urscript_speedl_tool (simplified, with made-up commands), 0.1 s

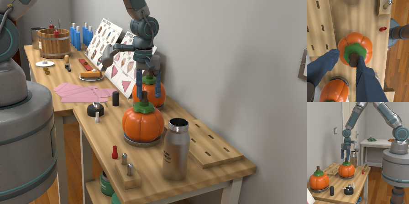R -22 440 1080, 0 100 0, -100 0 -9, 50. Base. Camera 622, 2 40 92, 100 -5 0

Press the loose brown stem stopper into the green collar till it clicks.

speedl(in_tool([-0.009, 0.011, -0.149, 0.00, 0.00, 0.00]), a=5)
rq_move(114)
set_base([0.000, 0.000, 0.00])
